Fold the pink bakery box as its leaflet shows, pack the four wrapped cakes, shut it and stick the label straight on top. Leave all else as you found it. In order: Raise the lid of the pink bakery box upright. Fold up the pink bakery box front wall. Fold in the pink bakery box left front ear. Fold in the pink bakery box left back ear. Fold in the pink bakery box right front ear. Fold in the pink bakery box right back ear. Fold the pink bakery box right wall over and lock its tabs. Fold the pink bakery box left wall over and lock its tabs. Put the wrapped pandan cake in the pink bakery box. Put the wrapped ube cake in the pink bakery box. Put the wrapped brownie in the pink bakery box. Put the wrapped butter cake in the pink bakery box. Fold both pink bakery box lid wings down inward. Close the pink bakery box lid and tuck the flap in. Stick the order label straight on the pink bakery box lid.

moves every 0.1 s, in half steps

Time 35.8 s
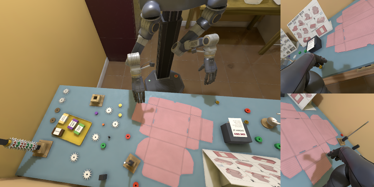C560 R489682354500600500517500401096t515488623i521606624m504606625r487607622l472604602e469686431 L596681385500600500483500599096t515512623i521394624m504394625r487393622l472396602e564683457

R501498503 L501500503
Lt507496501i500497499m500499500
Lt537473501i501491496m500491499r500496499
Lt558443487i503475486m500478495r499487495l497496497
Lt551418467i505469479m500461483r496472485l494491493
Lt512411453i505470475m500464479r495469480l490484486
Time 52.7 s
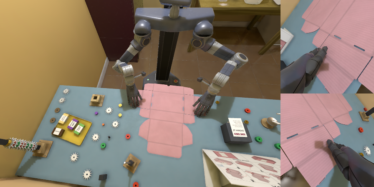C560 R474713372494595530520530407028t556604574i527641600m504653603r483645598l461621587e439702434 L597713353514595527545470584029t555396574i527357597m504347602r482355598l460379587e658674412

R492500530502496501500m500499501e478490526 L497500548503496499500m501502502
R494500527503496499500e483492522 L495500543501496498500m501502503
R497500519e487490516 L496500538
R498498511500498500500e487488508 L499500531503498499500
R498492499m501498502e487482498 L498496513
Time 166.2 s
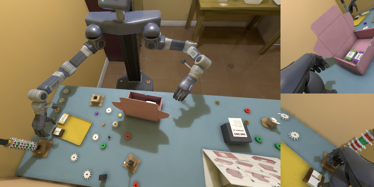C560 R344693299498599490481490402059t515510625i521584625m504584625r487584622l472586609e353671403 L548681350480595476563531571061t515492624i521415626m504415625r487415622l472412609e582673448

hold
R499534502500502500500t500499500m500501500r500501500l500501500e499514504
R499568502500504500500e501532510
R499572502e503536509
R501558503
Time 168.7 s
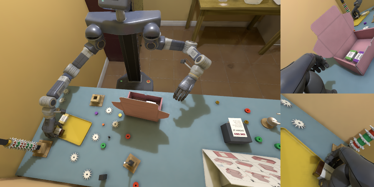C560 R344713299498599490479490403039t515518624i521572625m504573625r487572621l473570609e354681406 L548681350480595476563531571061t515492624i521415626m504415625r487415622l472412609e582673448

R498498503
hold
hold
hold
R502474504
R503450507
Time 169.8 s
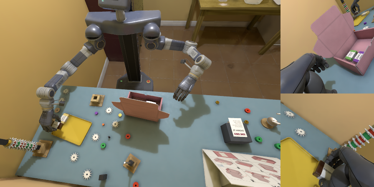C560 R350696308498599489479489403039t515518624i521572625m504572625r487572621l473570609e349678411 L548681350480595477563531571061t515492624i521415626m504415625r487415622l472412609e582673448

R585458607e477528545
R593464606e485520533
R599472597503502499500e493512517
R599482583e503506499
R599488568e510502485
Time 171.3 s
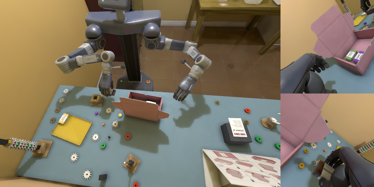C560 R438684360497599490478490403039t515518624i521572625m504573625r488573621l473570609e368646392 L549681350480595476563531571061t515492624i521415626m504415625r487415622l472412609e582673448

R617504484499502497500e612436466
R621506456e620476467
R618512439e617506472
R605520433e604522481
R579530442e580528489
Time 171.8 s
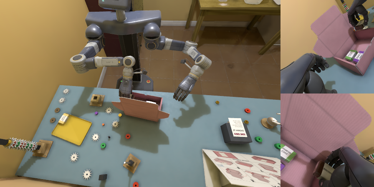C560 R471687348497600490477490403039t515518624i521572625m504573625r488573621l473570609e400640384 L549681350480595477563531571061t515492624i521415626m504415625r487415622l472412609e582673448

R553542456e558532493
R533562469e541546493
R520580477e526558493
R509576487
R501560498
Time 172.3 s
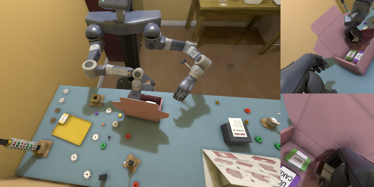C560 R481704340498599490477490403039t515519624i521572625m504573625r488573621l473570609e410651382 L549681350480595477563531571061t515492624i521415626m504415625r487415622l472412609e582673448

R496546502
R496536502
R497520501
Rt501504500
R499500502t500501500i500499500m500499500
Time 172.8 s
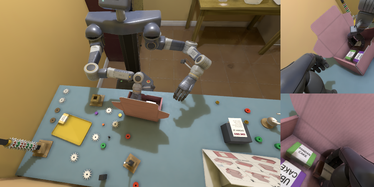C560 R481712340498599490477490403039t515518624i521572625m504573625r488573621l473570609e410656382 L549681350479595476563531571061t515492624i521415626m504415625r487415622l472412609e582673448

Rt500499500i500501500m500501500r500501500l500501500
Rt500498500i500503500m500503500r500503500l500503500
Rt500497500i500504500m500504500r500504500l500504500
Rt500496500i500505500m500505500r500505500l500505500
Ri500506500m500505500r500505500l500510500
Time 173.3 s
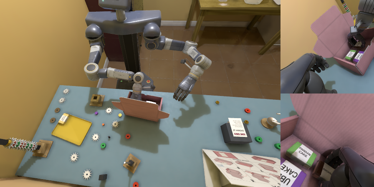C560 R481712340498599490477490403047t515515624i521576626m504576625r488577621l473574609e410656382 L549681350479595476563531571061t515492624i521415626m504415625r487415622l472412609e582673448

Rt500498500i500504500m500504500r500504500
Rm500503500
Rm500502500
hold
hold
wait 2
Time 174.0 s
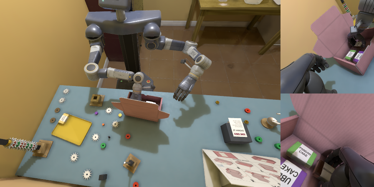C560 R481712340498599490477490403053t515513624i521580626m504581625r488580621l472582609e410656382 L549681350479595476563531571061t515492624i521415626m504415625r487415622l472412609e582673448

R498470503e504480501
R497438505e502464501
R493408514e496454502
R484396530t500496500i500505500m500504500r500505500l500505500e488448504
R458420549503500499500l501503500e459458504
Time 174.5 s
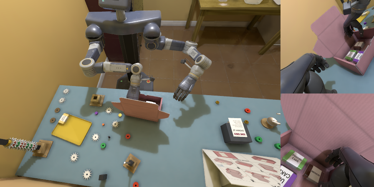C560 R478692345498599490477490403056t515511624i521582626m504583625r488583622l472585609e408646383 L549681350479595476563531571061t515492624i521415626m504415625r487415622l472412609e582673448

R427454562506502499500m500503500l500503500e430476504
R392474567508502498500t500490500i500509500m500509500r500510500l500507498e402488509
R368482568511502498500t500496500i500503500m500504500r500504500l500504500e373484524
R358490550511504498500t500490500i500510500m500510500r500510500l500509498e363486539
R360494529511504498500t500491500i500509500m500509500r500509500l500507497e365498551
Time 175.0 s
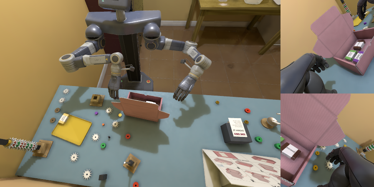C560 R446686360500600497474497403076t515501625i521592626m504592625r488593622l473594608e378641388 L548681350479595476563531571061t515492624i521415626m504415625r487415622l472412609e582673448

R368498503510502499500l500507497e376512559
R374500483508502498500e391520566
R375502471506502499500e399522575
R374502466506502499500e414520577
R373500463506502499500
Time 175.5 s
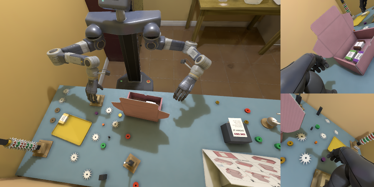C560 R411686354502600504473505404089t515495624i521599626m504598625r488599622l472599605e348645408 L549681350479595476563531571061t515492624i521415626m504415625r487415622l472412609e582673448

R371500459503502499500
R370504456503502499500e456524562
R373504456e466518554
R377504454500502500500e478514540
R381506452
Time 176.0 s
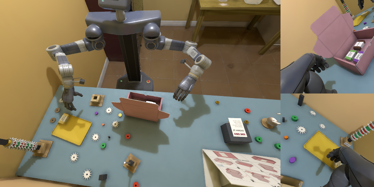C560 R376688341503600507471507404089t515495624i521599626m504599625r488599622l472599605e336651424 L548681350480595476563531571061t515492624i521415626m504415625r487415622l472412609e582673448

R387510446499502502500
R390514438499502502500e503514492
R394522432499502502500e511512476
R404524431499502502500e516514465
R444518458e513510473
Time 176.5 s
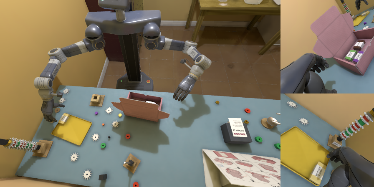C560 R347693324503600507469508405089t515495624i521599626m504599625r488600622l472599605e338656421 L548681350480595477563531571061t515492624i521415626m504415625r487415622l472412609e582673448

R484504487
hold
R503496502
hold
hold
R503500499
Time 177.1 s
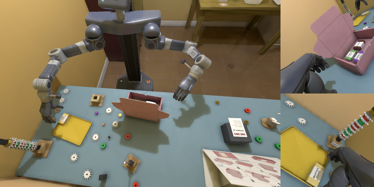C560 R347693323502600507470507405089t515495624i521599626m504599625r488600622l472599605e338656420 L548681350480595476563531571061t515492624i521415626m504415625r487415622l472412609e582673448

R503500499
hold
hold
R503534499r500498500l500498501
R504568498500502500500t500505501i500498500m500499500
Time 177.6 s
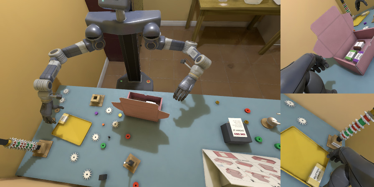C560 R348696322502600506469507405089t515495624i521599626m504599625r488599622l472599605e338658420 L548681350480595476563531571061t515492624i521415626m504415625r487415622l472412609e582673448

R504572498t500502500e502532501
R501560498t500504501i500499500
R499546502t500506501i500498501m500498500
R501536503t500501500i500499500m500499500r500495500l500496502
R501520503t500504500i500497500m500498500
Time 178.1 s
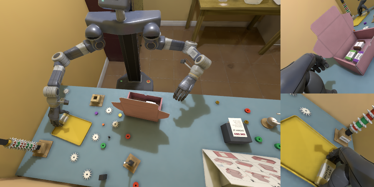C560 R348712322502600507469507405080t515501626i521596626m504597625r488597622l472597606e339666421 L548681350480595476563531571061t515492624i521415626m504415625r487415622l472412609e582673448

Rt500499499m500495500r500495500l500496502
Rt500500499i500498499r500495500l500496502
Rt500500499i500497499m500495500r500495500l500496501
Rt500502500i500497500m500495500r500495500l500495501
Rt500504500i500495500m500495500r500495500l500496500
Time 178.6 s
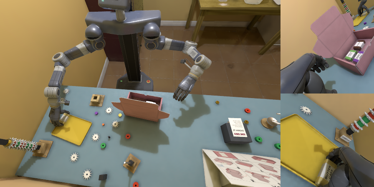C560 R348713322502600507469507405074t515502624i521591625m504590625r488589622l473587610e339666421 L548681350480595476563531571061t515492624i521415626m504415625r487415622l472412609e582673448

Rt500504500i500494500m500495500r499500500l500499499
Rt500499500m500500499l499501499
Rt500501500i500499500m500499500r500499500l499502498
Rt500507501i500499501r500499500
Rt501510500i500498500m500498500
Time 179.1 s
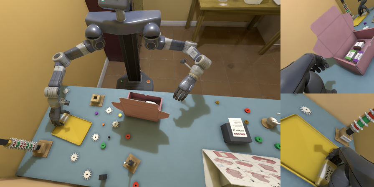C560 R348713322502600507469507405071t515502625i521588625m504588625r487588622l473584610e339666421 L548681350480595476563531571061t515492624i521415626m504415625r487415622l472412609e582673448

Rt500508500i500497500r500499500
Ri500496500m500497500
Rr500498500
Rt500506500i500494500m500496500l500498500
Rt500507500i500495500
hold
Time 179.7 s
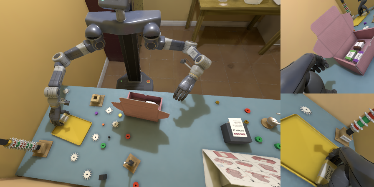C560 R348713322502600507469507405066t515505624i521587625m504587625r487587622l472584609e339666421 L548681350480595476563531571061t515492624i521415626m504415625r487415622l472412609e582673448

hold
R499498502
R498498503t500507500i500495500m500496500r500499500l500499500
hold
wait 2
R501476503
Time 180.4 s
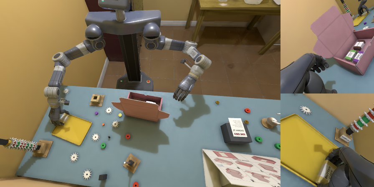C560 R348713322502600507469507405064t515506624i521585625m504585626r487586622l472582609e339666421 L548681350480595476563531571061t515492624i521415626m504415625r487415622l472412609e582673448

R502454504t500508500i500495500m500497499r500499500l500499500
R506444506
R514444512500496500500e496468502
R538440530500486500500
R564436552500474500500
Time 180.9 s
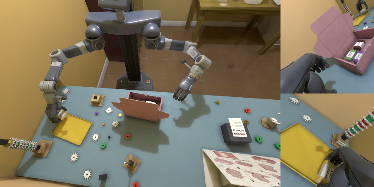C560 R352699325502600507473507404062t515507624i521584625m504584625r487585622l472581609e337659422 L548681350480595477563531571061t515492624i521415626m504415625r487415622l472412609e582673448

R588440566500464500500
R606448571500460500500e488484521
R610464562501460498500e494488508
R607478552501462498500e504494493
R607486545501464498500e507498483
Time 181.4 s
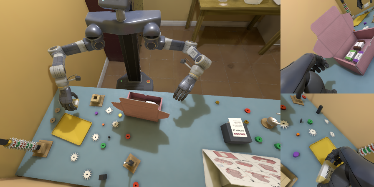C560 R380687342499600506509506401061t515508624i521584625m504584625r487585622l472581609e335656427 L548681350480595476563531571061t515492624i521415626m504415625r487415622l472412609e582673448

R610490545501464498500e511498473
R613490544500466500500i500495500m500496500r500499500l500499500e518492466
R614492542500466500500e524492456
R616492539501464498500e528494451
R615494536501464498500e534494446
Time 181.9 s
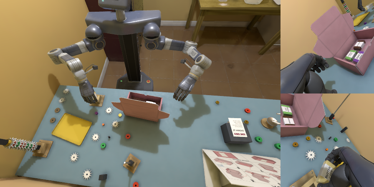C560 R411684353497600506541507409061t515508624i521583626m504583625r487584622l472581609e340654417 L548680350480595476563531571061t515492624i521415626m504415625r487415622l472412609e582673448

R615496533500462500500e542492441
R616496532500462500500e552490436
R616498527501460498500e561496435
R619500520501454498500e572500432
R626504512500448500500
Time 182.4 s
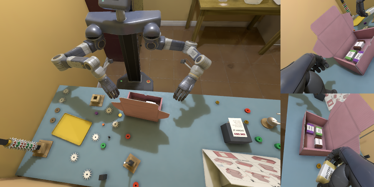C560 R444684361494600505573508432060t515508624i521583626m504583625r487584622l472581609e356652399 L548681350480595476563531571061t515492624i521415626m504415625r487415622l472412609e582673448

R632508504498442499500
R628516496499444497500e607520441
R614522492499452497500e601514457
R584534489498466499500
R556546485498480499500
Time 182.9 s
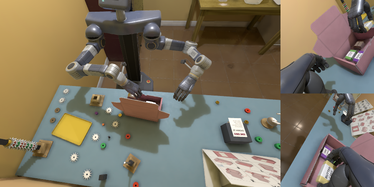C560 R477690359493600502596508473060t515508624i521583626m504583625r487584622l472581609e383656385 L549681350479595477563531572061t515492624i521415626m504415625r487415622l472412609e582673448

R534562485498490499500
R521576487
R509570494e506536502
R501556498500500500500e501526503
R497544501e498522503
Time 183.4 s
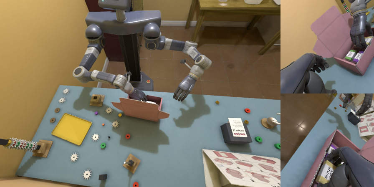C560 R483708356493600502597508478060t515508624i521583626m504583625r487584622l472581609e388666384 L549681350480595476563531571061t515492624i521415626m504415625r487415622l472412609e582673448

R498534503
R498518503
Rt500506500i500497500m500498500r500499500
Rt500502500i500499500m500499500r500499500
Rt500499500i500501500m500501500r500501500l500501500
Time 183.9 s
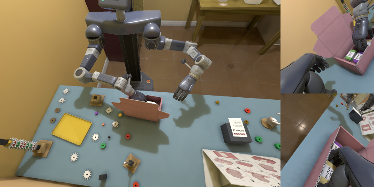C560 R483713356493600501597507478060t515508624i521583626m504583625r487583622l472580609e388668385 L549681350479595476563531571061t515492624i521415626m504415625r487415622l472412609e582673448

Rt500498500i500502500m500502500r500503500l500503500
Rt500497500i500504500m500504500r500505500
Rt500496500i500505500m500505500r500505500
Rt500493500i500508500m500508500r500508500l500512498
Rt500495500l500512498
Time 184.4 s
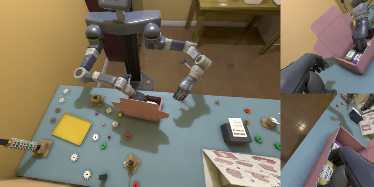C560 R482713356493600501597507478072t515503624i521590626m504589625r487590622l472586609e388668385 L549681350479595476563531571061t515492624i521415626m504415625r487415622l472412609e582673448

Rt500498500l501509499
Rl501501500
Rl500501500
Rl499501500
hold
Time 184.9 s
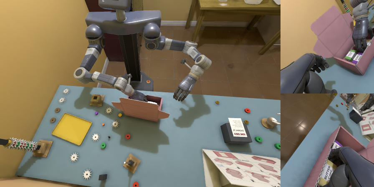C560 R482713356493600501597508478078t515501624i521593626m504593625r487594622l472595607e388668385 L549681350479595476563531571061t515492624i521415626m504415625r487415622l472412609e582673448

hold
R496474502498500492500
R493444503497502486500
R484414506502512487500e474468502
R472398513507522490500
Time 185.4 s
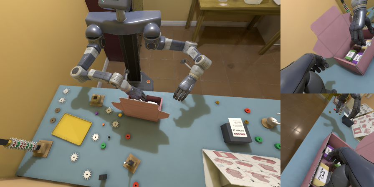C560 R480698357501600502596499471078t515501624i521593626m504593625r487594622l472594607e383665385 L549681350479595476563531571061t515492624i521415626m504415625r487415622l472412609e582673448

R456414516511528491500
R440440515511532491500i500501500r500499500l500499500
R425458512509534489500t500505500i500499500m500499500e426492532
R416466511508534488500t500503500i500498500m500497500r500497500l500498501e416496543
R405472509505532489500t500505500m500498500e418506551
